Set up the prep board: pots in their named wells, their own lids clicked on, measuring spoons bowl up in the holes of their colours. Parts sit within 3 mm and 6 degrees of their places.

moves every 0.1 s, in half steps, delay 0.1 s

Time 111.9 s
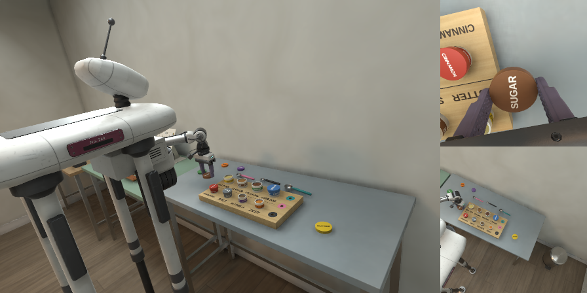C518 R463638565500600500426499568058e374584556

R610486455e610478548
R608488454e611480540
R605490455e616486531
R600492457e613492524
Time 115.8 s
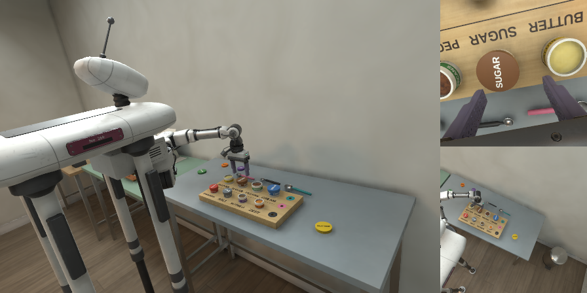C518 R505637561500600500426500568068e415581571

R505516610
R504522612e506514502
R504524612e512514502
R506524613e518516502
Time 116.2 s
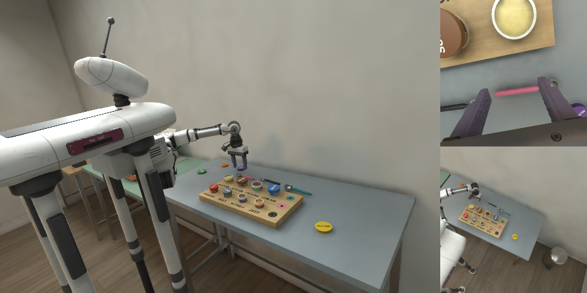C518 R505639580500600500426500568063e416583571

R507524611e529516502
R508524609503500499500e535514502
R505526604e540514502
R505524598e540512500
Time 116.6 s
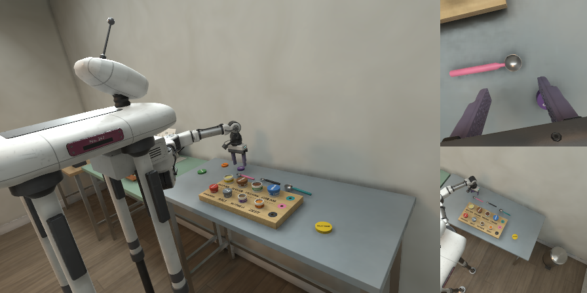C518 R506645602500600499426500568063e421587571

R504526578
R504522554
R504518531
R503514516
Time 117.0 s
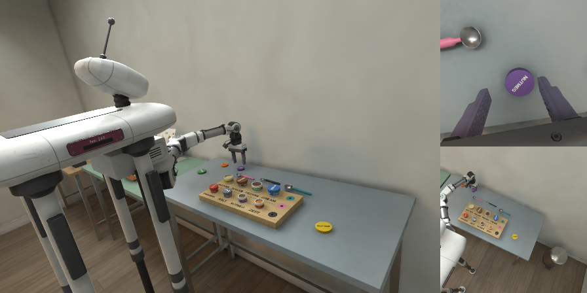C518 R506649618500600500426500568063e429589572

hold
hold
R500500500
hold
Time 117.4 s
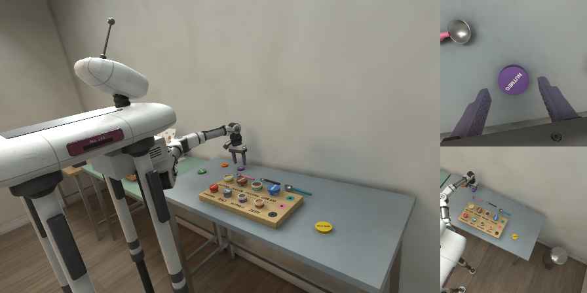C518 R506651620500600500426500568063e430591571

hold
R502516501
R504530501
R502538501
R501534503
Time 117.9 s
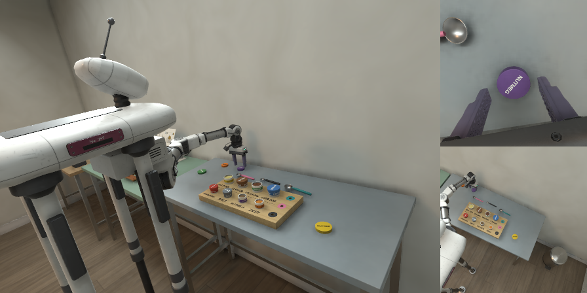C518 R507656621500600500427500568063e431593571

R499526502
R500516500500500500472
R500508500
hold
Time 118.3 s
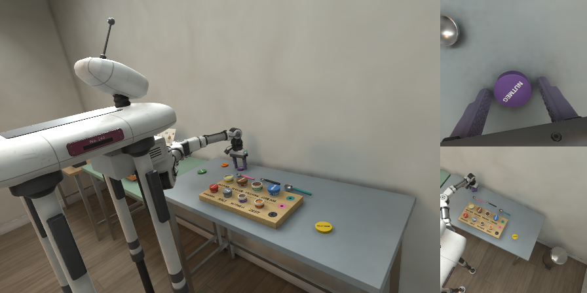C518 R506659621500600500427500568062e431595571

R500502500
hold
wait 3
R501480498
R500458494e491474501
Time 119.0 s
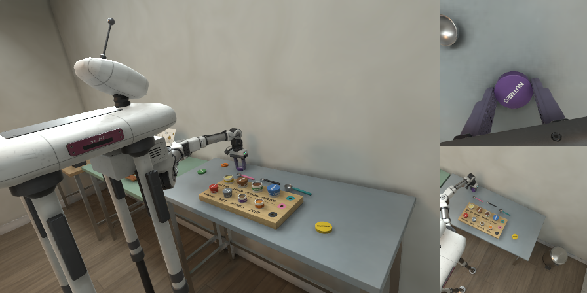C518 R506659621500600500427500568046e431595571

R498428482e487458502
R496414464e477448500
R495416439
R494432417
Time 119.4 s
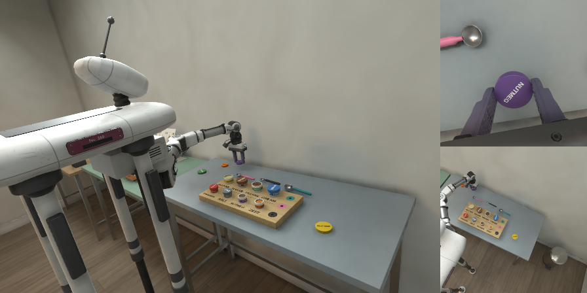C518 R506645616500600501426500568046e428588572

R494454400
R492474391
R494490387497500501500e463490497
R494496387e475488498
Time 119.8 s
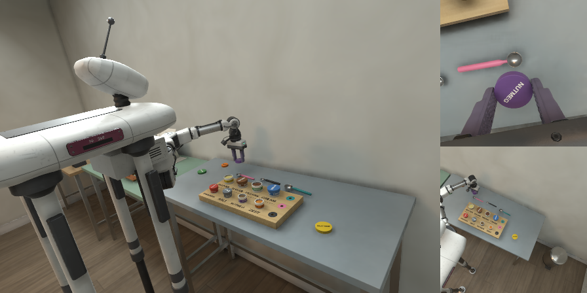C518 R505637593500600501426500568046e417582571

R493498385e482490498
R493498385e482494498
R492498387e490494498
R494498387e498496499
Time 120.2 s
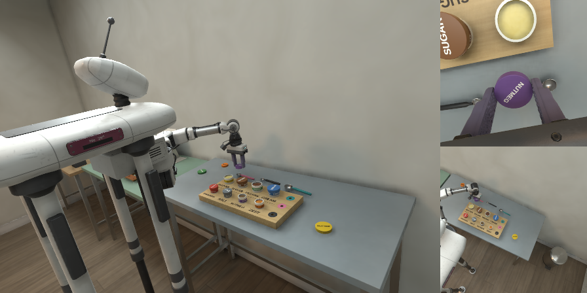C518 R504636574501600501426500568046e414581570

R495498385e504492499
R493500385
R493498385499500502500
R494498387
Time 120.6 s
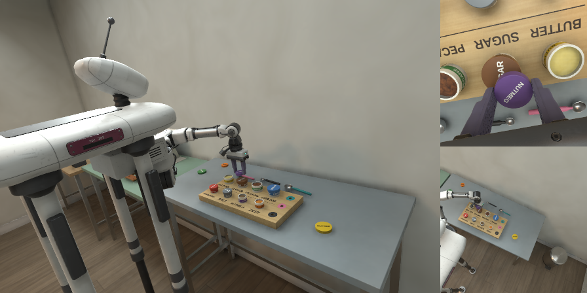C518 R504636551501600501426500568046e415579570

R494498387
R494500387e543486498
R494500394e548480496
R493502402
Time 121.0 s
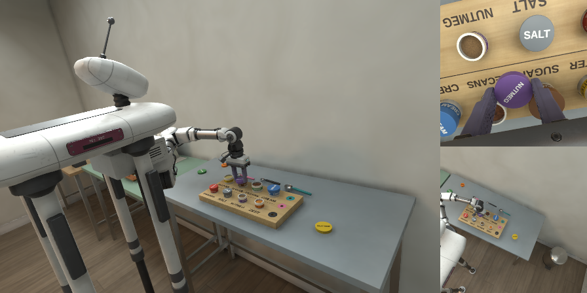C518 R503635525501600501426500568046e424576570

R494506421
R498510442
R500510466
R500510483
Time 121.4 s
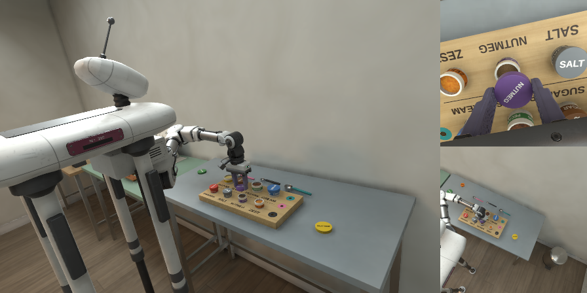C518 R502637513501600501426500568046e432575570

hold
hold
R500500500
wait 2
R499516497
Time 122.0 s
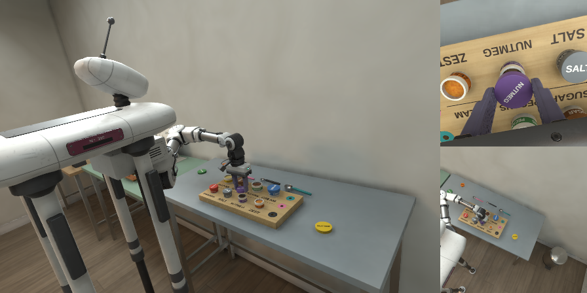C518 R502637512501600500426500568046e433576570

R499532496
R499536496
R500528500
R500524500
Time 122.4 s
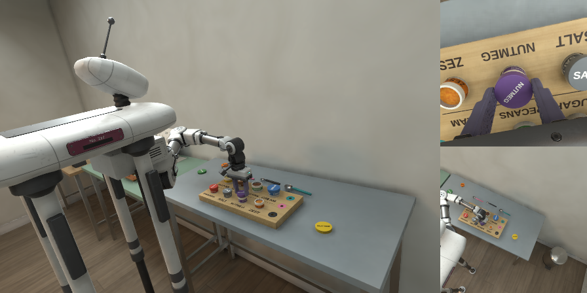C518 R502643511501600500426500568046e434578570

R500522500
R500518500
R500516500
R500516500
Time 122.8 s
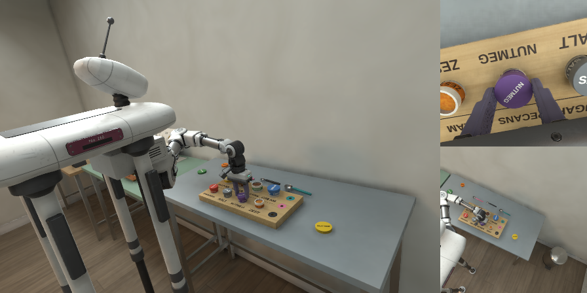C518 R502646511501600500426501568046e434580570

hold
R500508500
R500502500499500502500
R500500500
hold
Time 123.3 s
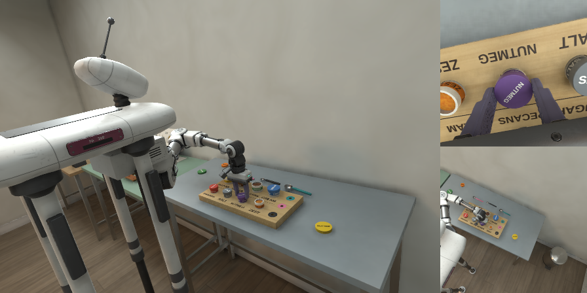C518 R502646511501600500426500568046e434580570

hold
R500500500500500500517
hold
hold
hold
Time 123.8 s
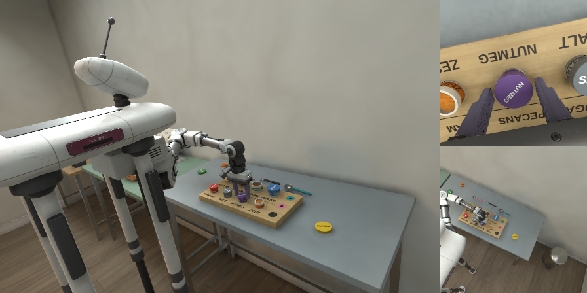C518 R502646511501600500426500568063e434580570

hold
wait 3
R501478504e494482498
R499456515
R495442545
